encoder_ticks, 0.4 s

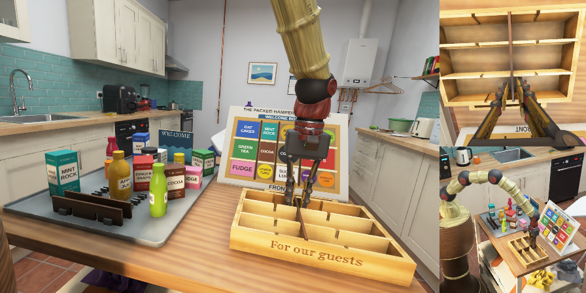R joints 41 47 23 70 0 40 -41, 556 -449 49, 0 0 -100, -1 100 0, 20. Torso joints 361. Base. Camera 39 -360 288, 95 22 -22, 24 -97 7
2509,2586,2307,2845,2047,2500,1581,20,361,0,0,2048

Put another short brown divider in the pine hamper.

2504,2536,2308,2880,2047,2514,1603,20,361,0,0,2048
